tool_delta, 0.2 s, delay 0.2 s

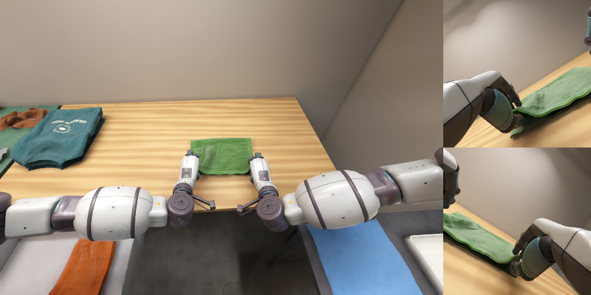R 132 638 447, -1 75 66, -1 -66 75, 18, tips 22 39 153, 30 77 155, 6 77 155. L -112 634 458, -1 75 66, 2 66 -75, 18, tips 21 -39 153, 30 -77 154, 6 -77 154. Base. Head 0 49. Camera 1498, 0 75 66, 100 0 0

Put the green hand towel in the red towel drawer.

R495487480504500500499t500500500i500500500m500501500 L492514481496502501499t500501500i500499500m500499500 B500500500
